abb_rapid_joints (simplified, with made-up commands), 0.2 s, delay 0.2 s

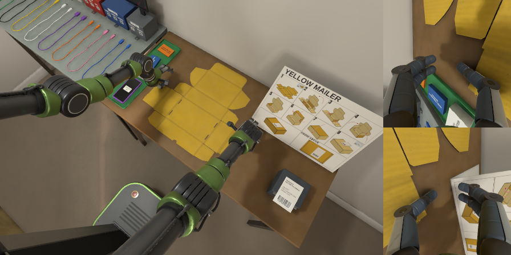R joints 4 33 36 8 -63 -4, 738 -243 833, 73 5 -68, 68 -13 72, 40, tips 0 -28 145, 12 29 146, -12 29 146. L joints 4 35 33 8 -62 -5, 742 236 833, 72 -6 -69, -69 -12 -72, 39, tips 0 27 145, 12 -29 147, -12 -29 147. Torso joints 747. Base. Camera 291 -267 1757, 29 24 -93, 59 -80 -2
T_ROB_R: MoveAbsJ [4.3,33.0,36.1,8.1,-62.5,-4.2], v10, fine, tool0;
T_ROB_R: g_MoveTo 39.8;
T_ROB_R: Set_thumb [0.0,-27.7,145.0];
T_ROB_R: Set_index [11.5,29.2,146.1];
T_ROB_R: Set_middle [-11.5,29.2,146.1];
T_ROB_L: MoveAbsJ [3.7,35.0,32.6,8.1,-61.6,-4.6], v10, fine, tool0;
T_ROB_L: g_MoveTo 39.3;
T_ROB_L: Set_thumb [0.0,27.2,144.7];
T_ROB_L: Set_index [11.5,-29.2,146.7];
T_ROB_L: Set_middle [-11.5,-29.2,146.7];
Set_torso [746.6];
Set_base [0.0,0.0,0.0];

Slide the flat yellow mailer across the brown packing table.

T_ROB_R: MoveAbsJ [4.7,28.1,44.7,7.9,-66.3,-4.0], v200, fine, tool0;
T_ROB_R: g_MoveTo 46.6;
T_ROB_R: Set_thumb [0.0,-33.7,146.0];
T_ROB_R: Set_index [11.5,29.6,146.2];
T_ROB_R: Set_middle [-11.5,29.6,146.2];
T_ROB_L: MoveAbsJ [3.7,29.1,43.1,7.7,-66.1,-3.9], v300, fine, tool0;
T_ROB_L: g_MoveTo 47.2;
T_ROB_L: Set_thumb [0.0,35.5,146.4];
T_ROB_L: Set_index [11.5,-29.1,146.7];
T_ROB_L: Set_middle [-11.5,-29.1,146.7];
Set_base [0.0,-0.1,0.0];
